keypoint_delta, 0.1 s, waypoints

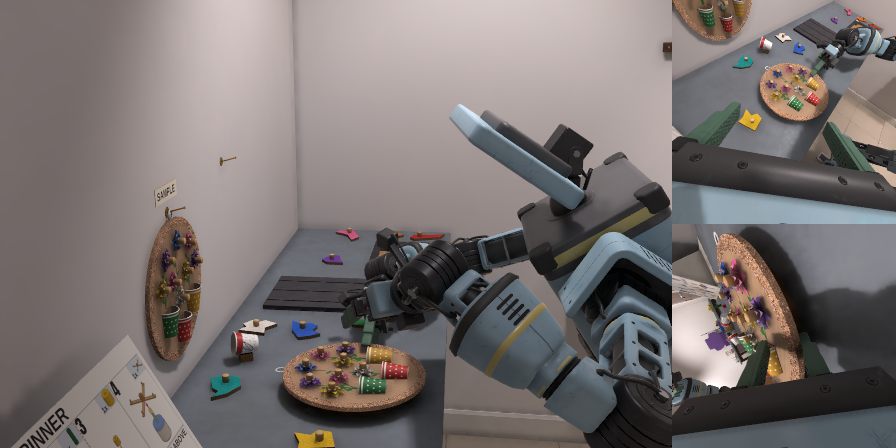R 60 688 1519, -21 57 -79, 15 82 55, 40. L 68 457 1134, -29 58 76, 93 -1 36, 110. Base. Camera 1506, 0 26 97, 100 1 0

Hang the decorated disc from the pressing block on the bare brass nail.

R501498503500497499498492492 L500500500 B500501500
